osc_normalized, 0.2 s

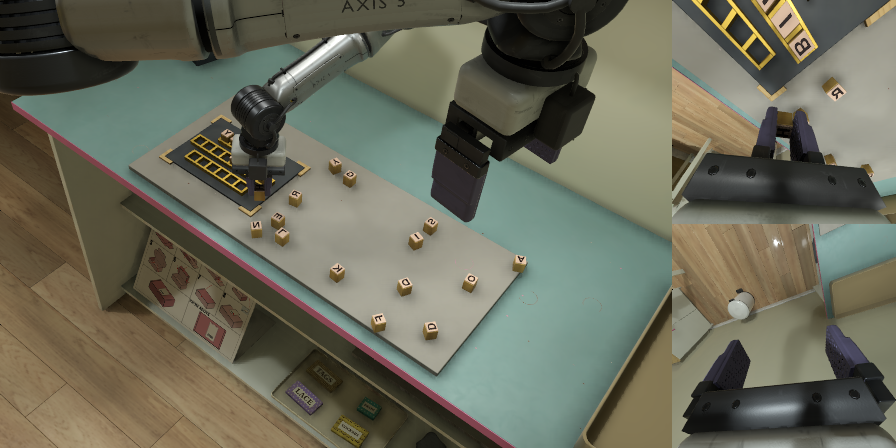R 607 6 689, 0 0 -100, 0 100 0, 94. L 22 213 91, 0 0 -100, 66 75 0, 19. Base. Camera 825 -394 1082, -47 48 -74, 67 74 6

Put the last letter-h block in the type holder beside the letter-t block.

[0.000, 0.000, 0.000, 0.000, 0.000, 0.000, -1.00, -0.325, 0.071, 0.001, 0.001, -0.002, 0.432, 1.00, 0.000, 0.000, 0.000]
